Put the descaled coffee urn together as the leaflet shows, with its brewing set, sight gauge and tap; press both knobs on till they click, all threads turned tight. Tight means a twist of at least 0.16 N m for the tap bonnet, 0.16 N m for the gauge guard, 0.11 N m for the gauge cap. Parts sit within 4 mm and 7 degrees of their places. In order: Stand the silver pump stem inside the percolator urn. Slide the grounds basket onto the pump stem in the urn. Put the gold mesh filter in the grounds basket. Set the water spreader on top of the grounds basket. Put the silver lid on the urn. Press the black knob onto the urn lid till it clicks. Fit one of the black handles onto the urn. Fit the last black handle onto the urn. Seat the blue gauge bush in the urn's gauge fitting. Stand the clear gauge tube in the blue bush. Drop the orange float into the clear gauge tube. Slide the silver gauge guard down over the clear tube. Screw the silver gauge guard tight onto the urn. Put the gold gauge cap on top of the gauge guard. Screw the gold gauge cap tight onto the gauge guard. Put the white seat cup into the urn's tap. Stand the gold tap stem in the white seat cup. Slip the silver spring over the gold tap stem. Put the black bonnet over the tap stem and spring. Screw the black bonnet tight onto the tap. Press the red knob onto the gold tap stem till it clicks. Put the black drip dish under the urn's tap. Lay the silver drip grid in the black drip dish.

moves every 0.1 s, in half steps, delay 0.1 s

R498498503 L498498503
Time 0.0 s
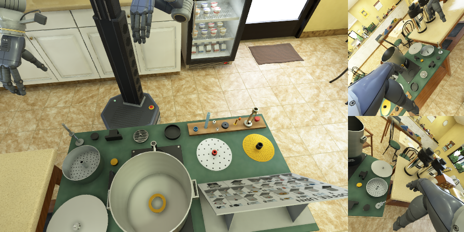C553 R380602367500600500478500403096t515488623i521606624m504606625r487607622l472604602e321580426 L470588417500600500522500597096t515512623i521394624m504394625r487393622l472396602e508597480

B502503502
B507510507
B514519515
B520528522
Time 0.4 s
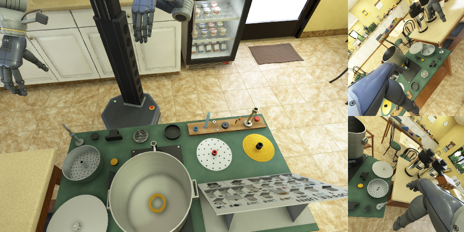C553 R386602364500600500480500402096t515488623i521606624m504606625r487607622l472604602e326580421 L474588416500600500520500598096t515512623i521394624m504394625r487393622l472396602e512597478

B526536528
B531544533
B534549537
B535552539
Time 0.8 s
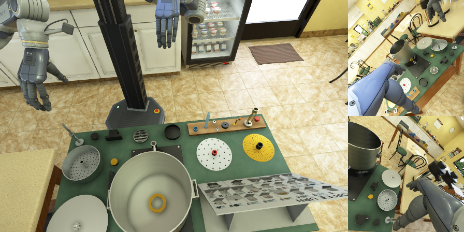C553 R416603346500600500489501401096t515488623i521606624m504606625r487607622l472604602e350580398 L499588407500600501510499599096t515512623i521394624m504394625r487393622l472396602e530597473

B536553541
B536553541
B535550539
B532546535
